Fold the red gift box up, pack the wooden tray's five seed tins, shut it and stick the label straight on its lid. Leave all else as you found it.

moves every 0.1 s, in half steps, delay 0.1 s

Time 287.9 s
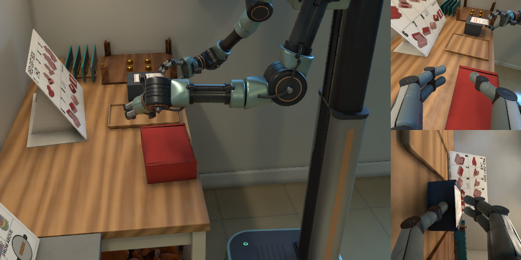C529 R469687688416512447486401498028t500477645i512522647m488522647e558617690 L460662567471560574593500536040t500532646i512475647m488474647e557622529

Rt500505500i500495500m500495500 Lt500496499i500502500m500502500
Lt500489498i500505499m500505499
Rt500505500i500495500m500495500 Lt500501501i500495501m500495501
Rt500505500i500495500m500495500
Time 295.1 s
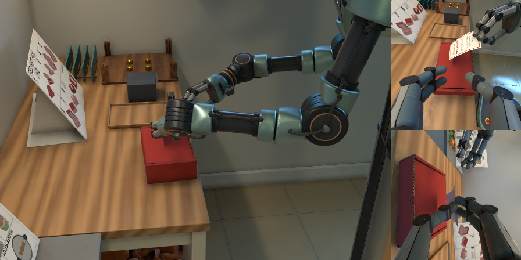C529 R494664574425534443463407493000t500494644i512506646m488506646e615624596 L484662539486560579599500517034t500526645i512475646m488475647e571622483

R493506501497500500500 L496500511
R474520501493500498500 L489506527
R464530501490498498500 L484510540
R466534503492498499500 L482512544
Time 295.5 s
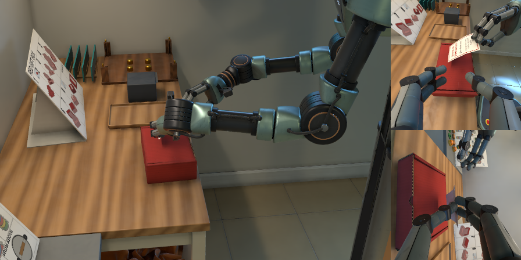C529 R492666574425533443463407495000t500494644i512506646m488506646e612625597 L483663541486560579599500517034t500526645i512475646m488475647e569622485

R480534504493500501500 L482512544
R500530503497500500500 L484510543
R514528501 L488510542498500501500
R516526500500500500500 L488512539
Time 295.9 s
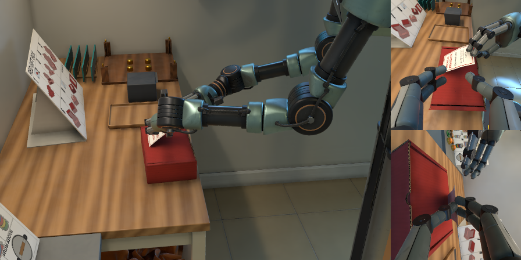C529 R487673574426530440462407500000t500494644i512506646m488506646e604625600 L478666551487560579599500517034t500526645i512475646m488475647e564620493

R514526501 L490516540
R510526502 L488520542
R507520502 L491524539498500501500
L494524539
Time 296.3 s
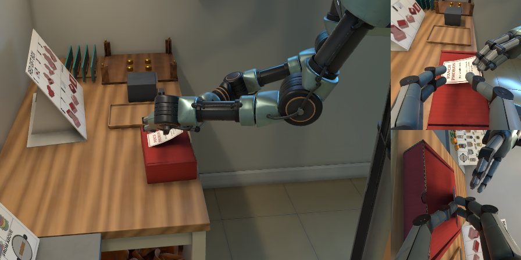C529 R490679574426530440462407500000t500494644i512506646m488506646e603625601 L475670560486561578599500517034t500526645i512475646m488475647e560618499

L497524539
L497524537500500503500
L499524530
L499522517
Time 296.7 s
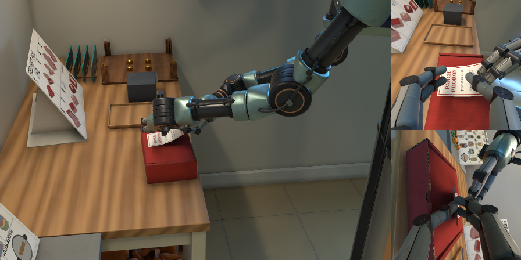C529 R490681575426530440462407500000t500494644i512506646m488506646e603625601 L474676568486561578599501517034t500526645i512475646m488475647e555614504

L501524507
L501524502
L503524497
L502522499
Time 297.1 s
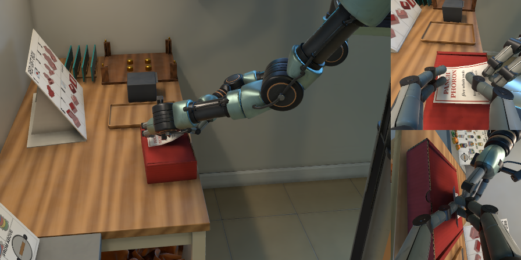C529 R490681575426530440462407500000t500494644i512506646m488506646e603625601 L473682571486561578599502517034t500526645i512475646m488475647e551612505

L503518497
L506514498
Lt500500501
Lm500497502
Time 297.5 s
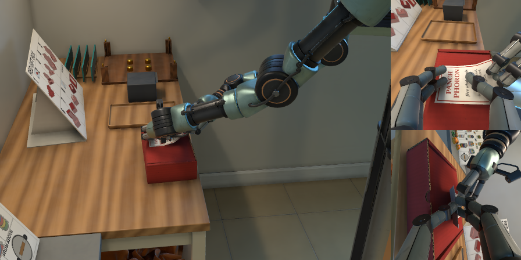C529 R490681575426531440462407500000t500494644i512506646m488505646e603625601 L472684571485560579599503517033t500526645i512475646m488477645e548610505

Lm500496502
hold
Lm500495502
R500494497505500493500t500509496i500492497m500493497 Lm500494502
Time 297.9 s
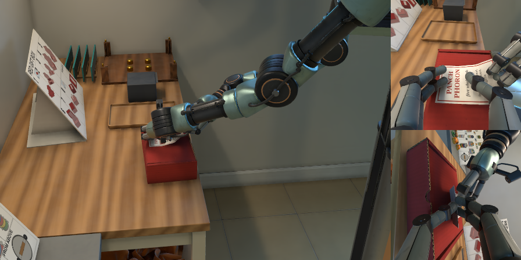C529 R490681575426531440462407500000t500494644i512506646m488505646e603625601 L472684571485560578599503517032t500526646i512475646m488478645e548610505

R496488495513500478500t500501500i500499500m500499500 Lm500493503
R493484495516502473500t500498500i500501500m500502500
R497488497511502483500t500497500i500503500m500503500 Lm500492503
R507494499506502492500t500497499i500504499m500504499 L509512498t500501500
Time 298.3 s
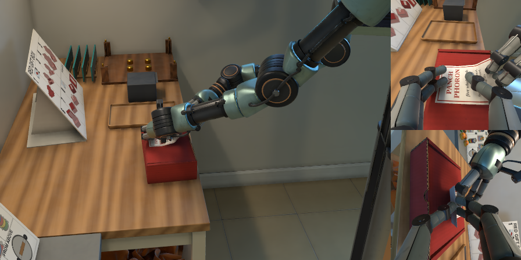C529 R489679574430545444450414492000t500491645i512507646m488506646e604625599 L472684571485560578599503517032t500526646i512475646m488478646e548610505

R517498501502500496500t500493499i500508500m500509500 Lm500491503
R523498502t500490499i500509500m500510500
R528496502t500492499i500508501m500508501 Lm500490503
R532498504m500505501 Lt500501500m500490503
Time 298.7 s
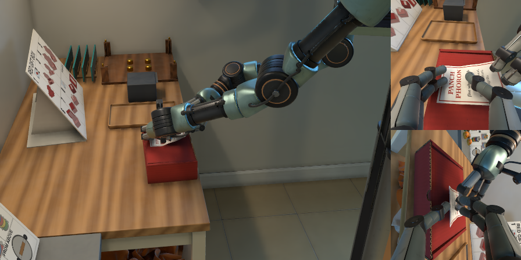C529 R492679575431548445448415491019t500479646i512515646m488515646e606625598 L472684571485560578599503517032t500526646i512475646m488478646e548610505

R535500504 Lm500488504
R531500505t500501498 Lm500486504
R517498504t500501499 Lm500490503
Lm500491502
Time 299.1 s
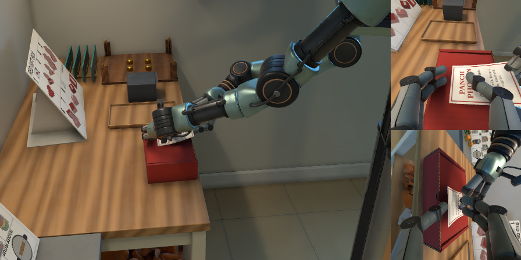C529 R498679576431548445448415491024t500477645i512519646m488518646e612625598 L473684571485560578599503517034t500527646i512475646m488475647e548610505

Rt500501500 Lt500499500
Rt500502500
hold
Rt500502501
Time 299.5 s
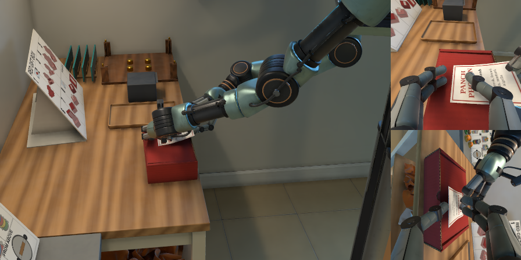C529 R498679576432548445448415491023t500479644i512519647m488518646e612625598 L473684571485560578599503517033t500526646i512475646m488476646e548610505

R497500500 Lm500490503
hold
hold
hold
